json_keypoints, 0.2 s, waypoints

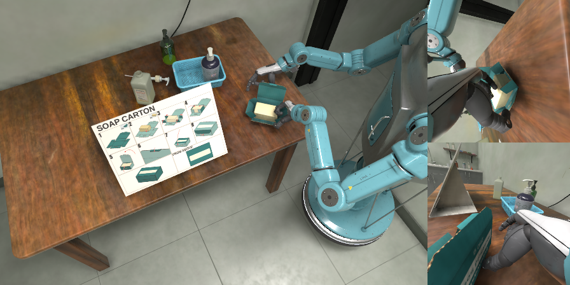R 589 -80 57, 9 57 -82, 100 -2 9, 52, tips 13 1 124, 15 92 125, 6 44 74. L 493 30 48, 61 16 -77, -16 98 8, 36, tips 15 -12 113, 15 -82 113, 6 -44 74. Base. Camera 483 803 1083, 17 -49 -86, -95 -32 -1
{"right": {"points": [577.7, -148.5, 154.7, 552.7, -79.4, 53.3, 624.3, -81.0, 60.1], "thumb": [13.4, 1.1, 124.1], "index": [15.0, 92.5, 125.2], "middle": [6.4, 43.5, 74.0]}, "left": {"points": [419.6, 10.5, 140.9, 488.7, 57.7, 50.4, 497.6, 2.2, 45.9], "thumb": [15.4, -11.6, 112.7], "index": [15.1, -82.4, 113.3], "middle": [6.1, -43.5, 74.5]}, "base": [0.0, 0.0, 0.000]}

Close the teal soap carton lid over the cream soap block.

{"right": {"points": [591.4, -127.9, 156.1, 554.0, -60.6, 57.4, 625.2, -57.9, 58.0], "thumb": [16.9, 1.4, 125.1], "index": [14.8, 91.8, 125.0], "middle": [6.4, 43.5, 74.1]}, "left": {"points": [420.5, 10.8, 131.4, 487.9, 61.1, 40.8, 497.1, 3.0, 34.7], "index": [18.0, -85.9, 115.3], "middle": [6.1, -43.5, 74.6]}, "base": [0.1, -0.5, 0.001]}
